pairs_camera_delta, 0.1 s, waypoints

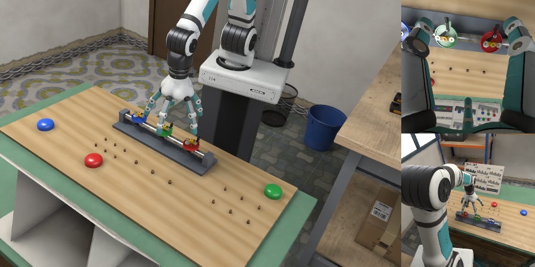R -83 -53 1150, -12 80 59, 15 60 -79, 158, tips 0 -89 147, 86 -28 146, 53 73 147, -53 73 147, -86 -28 147. Base. Camera 812, 12 -80 -58

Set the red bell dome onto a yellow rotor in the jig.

position x=+0 y=+0 z=+0 rotation rx=+0.0 ry=+0.0 rz=+0.3 grip=-4 thumb thumb_x=+0 thumb_y=+9 thumb_z=+0 index index_x=-4 index_y=+1 index_z=+0 middle middle_x=-3 middle_y=-4 middle_z=+0 ring ring_x=+3 ring_y=-4 ring_z=+0 little little_x=+4 little_y=+1 little_z=+0 | base forward=+0 left=+0 turn_left=+0.0
